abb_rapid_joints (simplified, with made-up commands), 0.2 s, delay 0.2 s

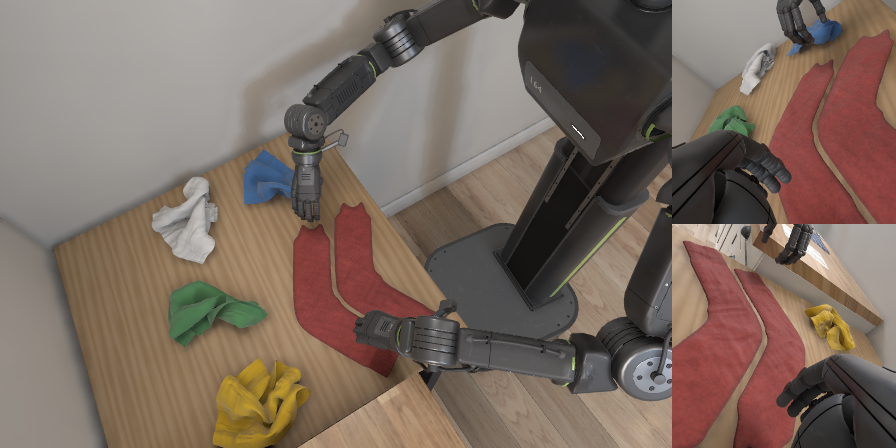R joints 32 38 -40 85 71 -61 -41, 530 -180 904, 0 0 -100, 47 88 0, 49, tips 13 7 105, 18 69 105, 3 69 105, -10 69 102, -23 69 92. L joints 28 36 -37 94 60 -62 -24, 520 155 919, -1 0 -100, -60 80 0, 49, tips 13 -7 105, 18 -69 105, 3 -69 105, -10 -69 102, -23 -69 92. Torso joints 842. Base. Camera 627 375 1802, -11 -48 -87, -92 38 -9
T_ROB_R: MoveAbsJ [32.2,37.7,-40.2,84.7,70.9,-61.2,-41.0], v10, fine, tool0;
T_ROB_R: g_MoveTo 49.0;
T_ROB_R: Set_thumb [12.8,7.4,104.6];
T_ROB_R: Set_index [17.6,69.0,105.4];
T_ROB_R: Set_middle [3.5,69.1,105.3];
T_ROB_R: Set_ring [-10.4,69.1,102.2];
T_ROB_R: Set_little [-23.1,69.2,91.6];
T_ROB_L: MoveAbsJ [28.3,36.4,-37.4,93.8,59.5,-61.9,-24.1], v10, fine, tool0;
T_ROB_L: g_MoveTo 49.2;
T_ROB_L: Set_thumb [12.9,-7.2,104.6];
T_ROB_L: Set_index [17.5,-69.0,105.3];
T_ROB_L: Set_middle [3.5,-69.0,105.3];
T_ROB_L: Set_ring [-10.4,-69.1,102.2];
T_ROB_L: Set_little [-23.2,-69.0,91.7];
Set_torso [842.1];
Set_base [0.0,0.0,0.0];

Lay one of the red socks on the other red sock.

T_ROB_R: MoveAbsJ [39.1,31.1,-42.2,72.5,74.8,-64.8,-53.6], v300, fine, tool0;
T_ROB_R: g_MoveTo 38.6;
T_ROB_R: Set_thumb [12.8,17.1,103.6];
T_ROB_R: Set_index [17.6,62.1,104.9];
T_ROB_R: Set_middle [3.5,64.1,104.8];
T_ROB_R: Set_ring [-10.4,66.2,102.2];
T_ROB_R: Set_little [-23.0,68.0,91.8];
T_ROB_L: MoveAbsJ [27.4,35.6,-37.9,91.6,59.0,-59.6,-25.9], v50, fine, tool0;
T_ROB_L: g_MoveTo 39.3;
T_ROB_L: Set_thumb [12.9,-16.9,103.6];
T_ROB_L: Set_index [17.5,-63.0,104.9];
T_ROB_L: Set_middle [3.5,-64.7,104.8];
T_ROB_L: Set_ring [-10.4,-66.2,102.2];
T_ROB_L: Set_little [-23.2,-67.5,91.8];
Set_base [0.1,-0.1,0.0];
